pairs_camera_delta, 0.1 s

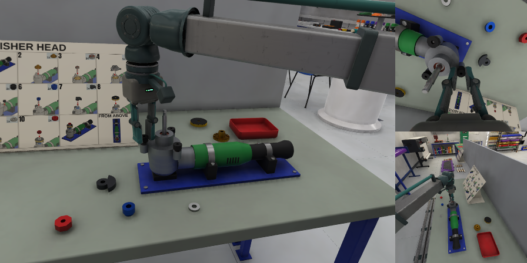R -120 6 614, -7 90 44, -77 23 -59, 18. Base. Camera 403, 7 -90 -44

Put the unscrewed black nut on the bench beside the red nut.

position x=+0 y=-1 z=-1 rotation rx=+1.3 ry=-14.3 rz=-6.6 grip=-4 | base forward=+0 left=+0 turn_left=+0.0
